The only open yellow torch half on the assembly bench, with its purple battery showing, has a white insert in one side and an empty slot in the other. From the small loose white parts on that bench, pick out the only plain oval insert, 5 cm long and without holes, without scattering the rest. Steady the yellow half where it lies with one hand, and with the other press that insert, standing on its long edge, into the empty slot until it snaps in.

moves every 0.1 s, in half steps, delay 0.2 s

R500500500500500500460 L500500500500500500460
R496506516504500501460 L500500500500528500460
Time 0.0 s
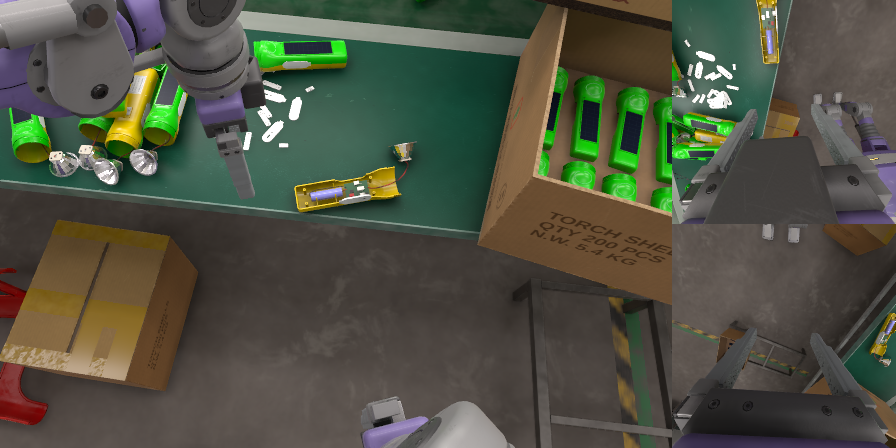C566 R514612239500600500477500597080e436536172 L477622321500600500523500403080e406531250

R492514539513502503460 L500500500500574500460
R487524568523504502460 L500500500500602500460
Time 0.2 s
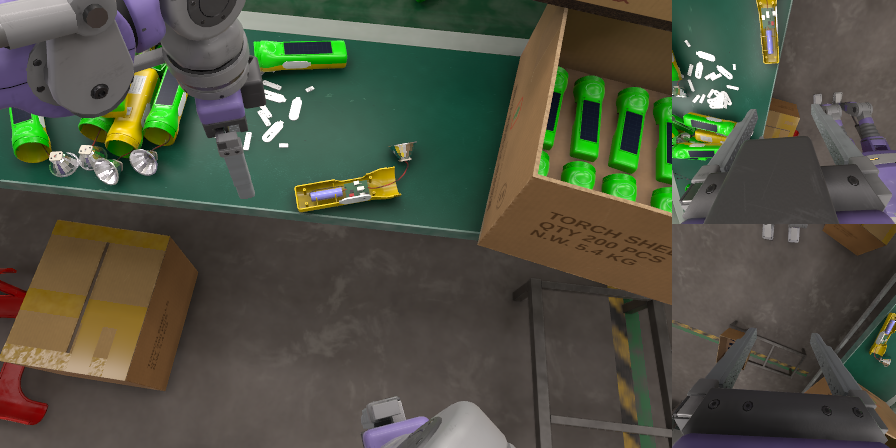C566 R514612239500600500477500597080e436536172 L477622321500600500520500402080e406531250

R483530590532504504460 L500500500500608500468
R480534603538504504471 L500500500500610500500
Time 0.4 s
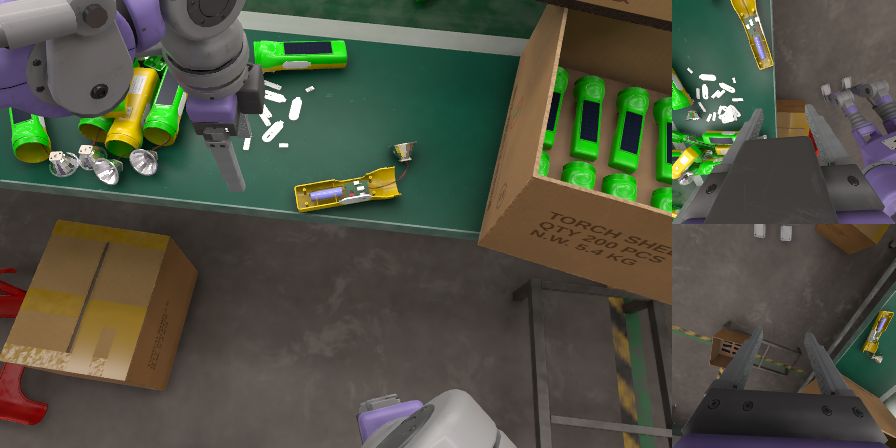C566 R513614244499600507478493597054e436536172 L477622321500600500487500401055e406531250

R480534607538506504500 L500500500500610500500
R479534605538506504500 L503508512500586500500
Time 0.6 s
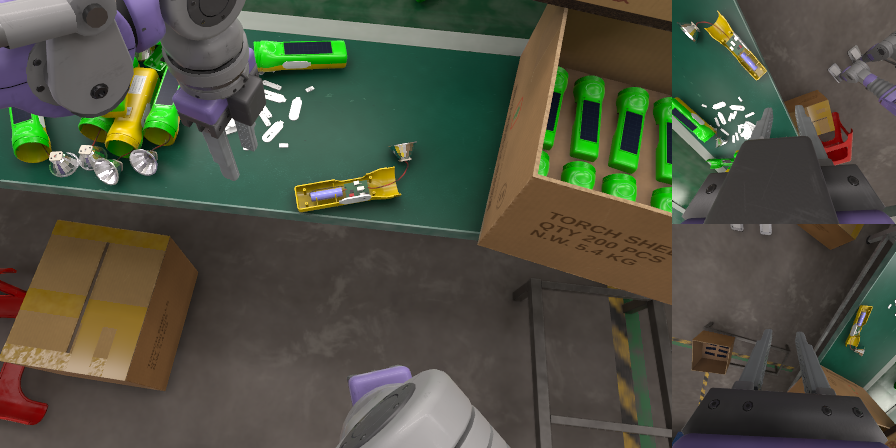C566 R511618255498598519480481596027e437537173 L477622321500600500449500414030e406531250

R479534605538504504500 L507522531500550500500
R479534605538504504500 L513536555500530500500
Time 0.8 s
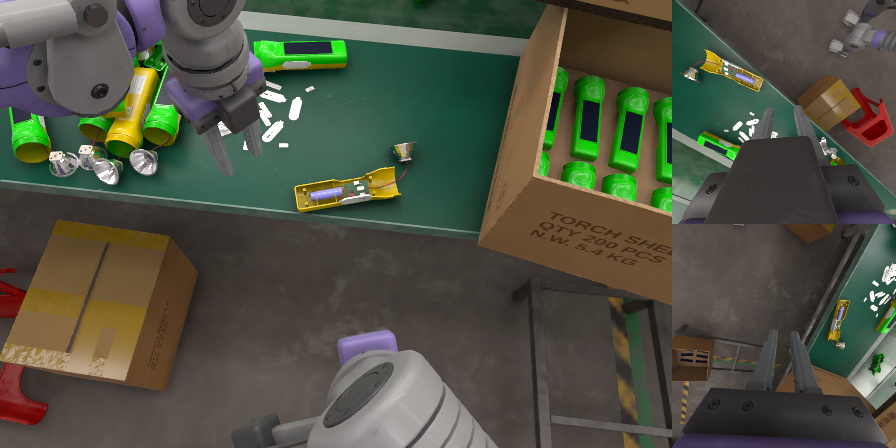C566 R509622267497594533482467593018e438538175 L477622321500600500420500440030e406531250

R481532605538504504500 L518546574500528500500
R481532605538506504500 L521554583500530500500
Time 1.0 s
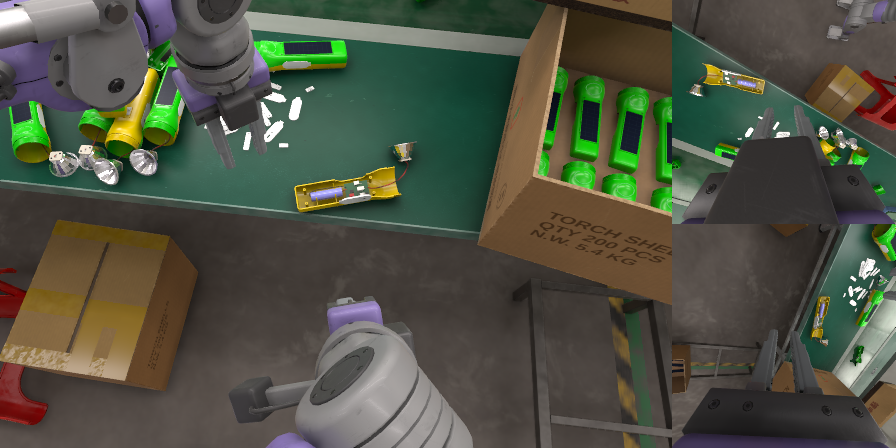C566 R507626278497589546484454587018e439539178 L478625325500600500412500452030e408532253

R481532605538506504500 L521556585500530500500
R480530603538504504500 L521554585502532499500
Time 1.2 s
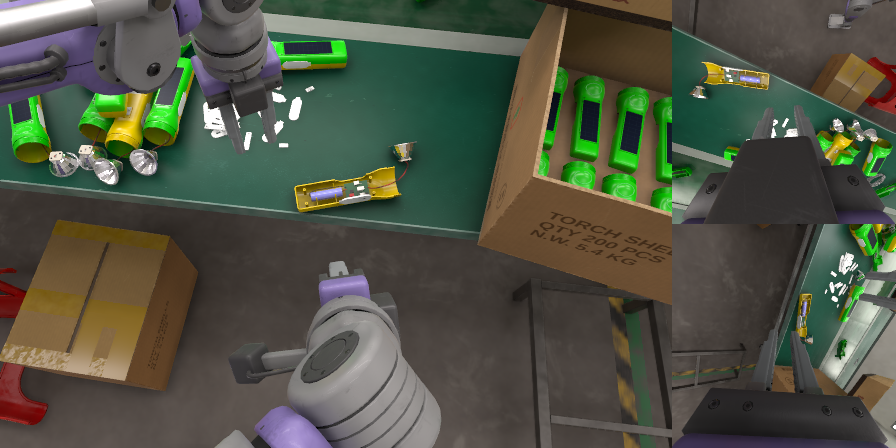C566 R505629289496581558487442580018e441541181 L480630334500600500407500462030e413535259

R480528601538504504500 L521554583502532499500
R480530601536506505500 L521554583500532500500
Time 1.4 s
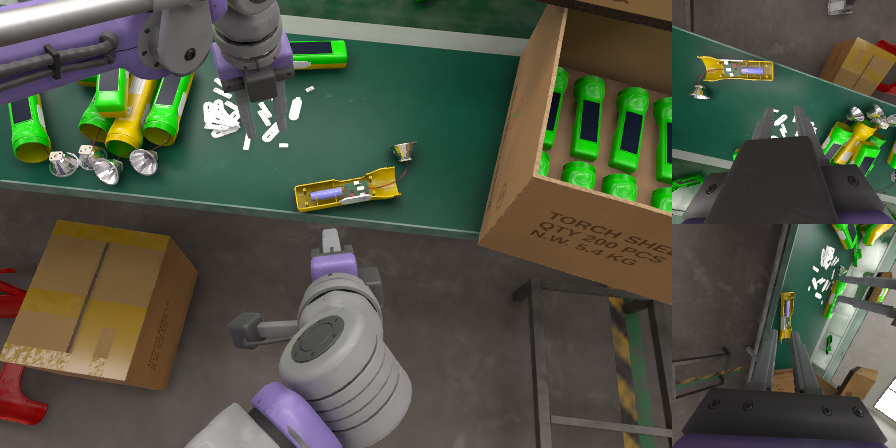C566 R503633301497572569489431571018e443545185 L482637343500600499404500473030e418540266

R480530601536506503500 L521556585500532500500
R480530601538504502500 L521558583502532499500
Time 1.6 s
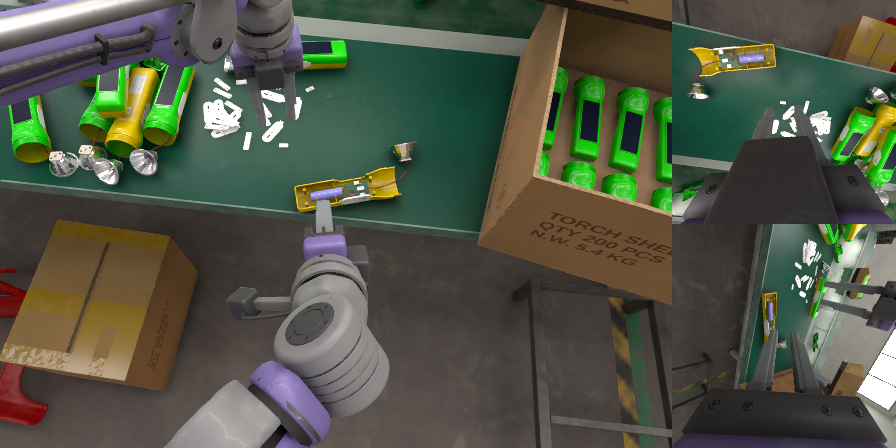C566 R501636312497561579491421561018e445549190 L484642352500600500401500485030e422545273

R482528600538504504500 L519562578502530499500
R483528598538504504500 L517558564500528500500
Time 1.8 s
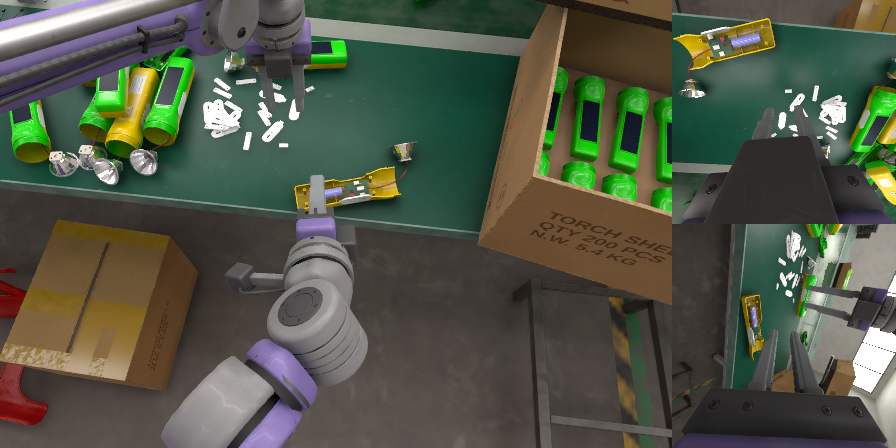C566 R498639323498550587493414550018e448555197 L487649361499600500400499498030e426553281

R481528598538504504500 L512548551499522498500
R486520570528504503500 L507532531501514498500
